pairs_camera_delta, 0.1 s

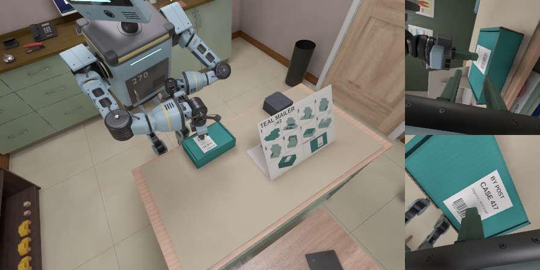R -2 10 1007, 10 59 80, 25 76 -60, 0. L -72 -108 1055, 50 79 -35, -3 42 91, 40. Base. Camera 917, -10 -60 -79

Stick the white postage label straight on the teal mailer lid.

R: position x=-10 y=-9 z=+14 rotation rx=+0.1 ry=+0.0 rz=+0.0 | L: position x=+0 y=+0 z=+0 | base forward=+0 left=+0 turn_left=+0.0
